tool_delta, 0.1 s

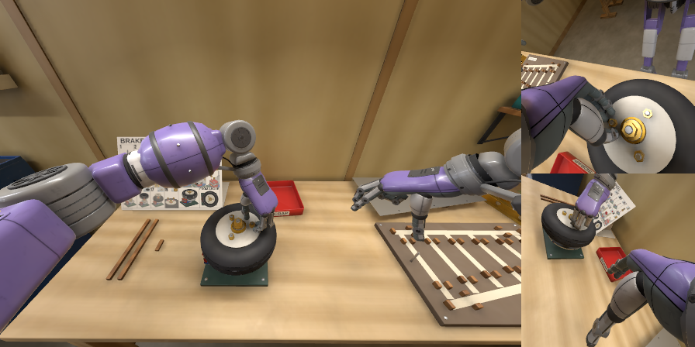R 266 290 252, 0 100 0, -71 0 71, 96, tips 15 -12 123, 23 106 124, 6 106 125, -10 40 66. L -23 361 308, -21 96 16, -76 -27 59, 21, tips 15 -30 125, 24 -68 126, 6 -64 125, -10 -41 66. Base. Head 0 34. Camera 1359, 0 56 83, 100 0 0

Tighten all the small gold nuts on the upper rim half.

R500500500t500500500i500500500m501500500r500500500 L500501500501513450501t500500500i500501500m500500500r500500499 B500500500
